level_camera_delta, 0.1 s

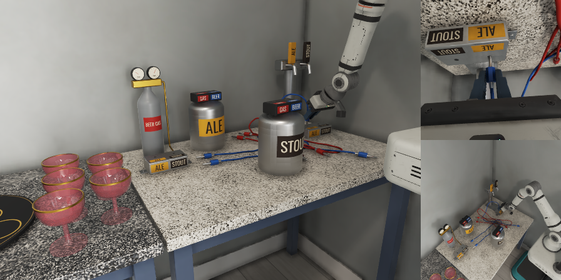R 391 291 1167, -32 70 64, -90 -1 -44, 15. Camera 375, -1 31 95, 100 4 0

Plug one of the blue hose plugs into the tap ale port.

R500506500500500500485
